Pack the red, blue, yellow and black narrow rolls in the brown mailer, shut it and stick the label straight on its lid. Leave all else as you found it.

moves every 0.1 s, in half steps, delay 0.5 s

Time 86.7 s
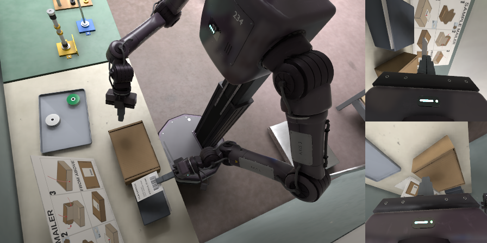C563 R469723353495589455599500488000e511665451 L508719292413533463470405487000e611648281

L454498586502500496500e451536560
L465496567501500497500e463524549
L477498544501500497500
L490498521
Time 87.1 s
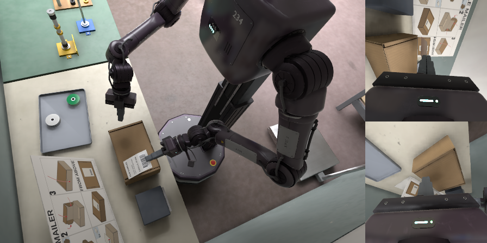C563 R469723353495589455599499488000e511665451 L497719312414536464466407486000e604659293

hold
L504500499
hold
hold
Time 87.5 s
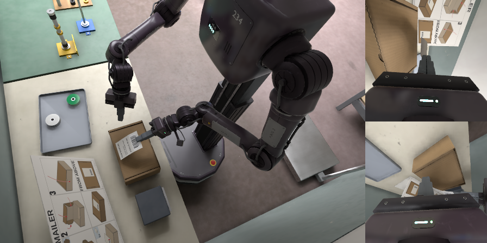C563 R469723353495589455599499488000e511665451 L487719331416539463464408485000e595667306

hold
R502500499
R503500498 L503500498
hold
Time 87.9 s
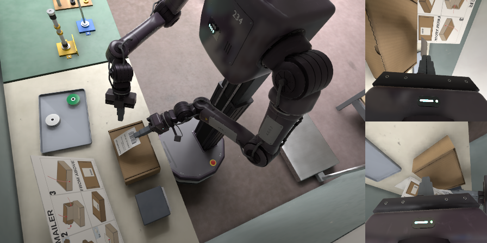C563 R469723353495589455599499488000e511665451 L486719333416540463463408484000e594668309

hold
hold
L506510501
L509520503
L513524506501500502500
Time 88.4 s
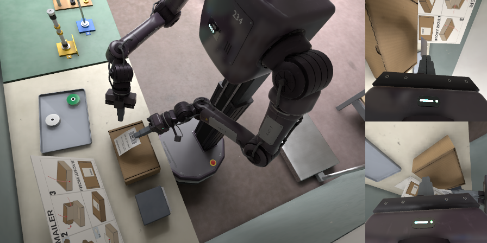C563 R469723353495589455599499488000e511665451 L486719333416540464463408484000e594668309

R503498498 L515524504
R512504482 L516524506
R522512464 L517524508
R536520442 L516526506
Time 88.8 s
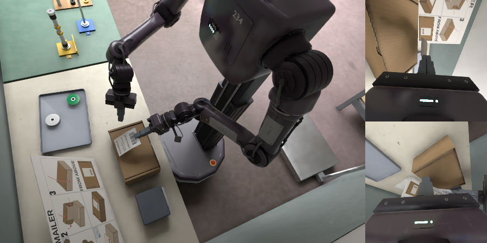C563 R469723353495589455599499488000e511665451 L486720333416540464463408484000e594668309

R546526426501498502500 L513526506
R547528420 L509526503
R543530428 L508528502
R529538454498500501500 L507526503
